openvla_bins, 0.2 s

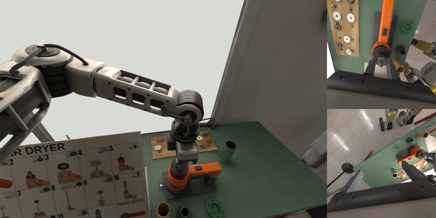R 295 83 198, 0 80 61, -99 -10 13, 110. L 55 162 413, 0 79 61, 8 61 -79, 28. Base. Head 9 37. Camera 1358, 0 -80 -61

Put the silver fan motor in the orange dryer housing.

128 128 128 128 128 128 255 128 134 132 128 128 128 41 128 128 128 128 128
